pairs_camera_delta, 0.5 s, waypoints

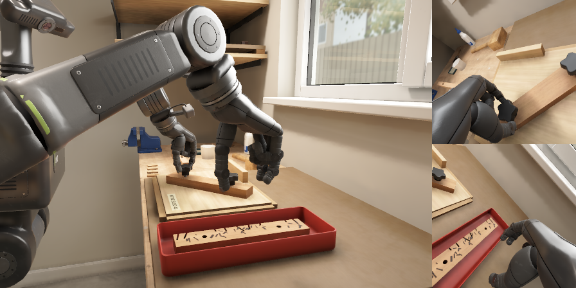R 47 54 460, 0 98 19, 85 -10 52, 63, tips 15 8 124, 24 85 126, 6 85 125, -10 40 66, -21 39 59. L -91 64 849, 0 98 18, -54 16 -82, 22, tips 16 -21 124, 15 -71 125, 6 -45 63, -10 -43 56, -22 -41 51. Base. Camera 332, 0 -98 -18

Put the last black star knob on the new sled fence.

R: position x=+0 y=+0 z=+0 grip=+1 thumb thumb_x=+0 thumb_y=+0 thumb_z=+0 index index_x=+0 index_y=+0 index_z=+0 middle middle_x=+0 middle_y=+0 middle_z=+0 ring ring_x=+0 ring_y=+0 ring_z=-1 little little_x=+0 little_y=+0 little_z=+0 | L: position x=+0 y=+0 z=+1 rotation rx=+0.2 ry=+60.4 rz=+11.6 grip=-15 thumb thumb_x=+1 thumb_y=-16 thumb_z=-3 index index_x=+2 index_y=+15 index_z=-4 middle middle_x=+0 middle_y=+0 middle_z=+0 ring ring_x=+0 ring_y=+0 ring_z=+0 little little_x=+1 little_y=+1 little_z=+1 | base forward=+0 left=+0 turn_left=+0.0
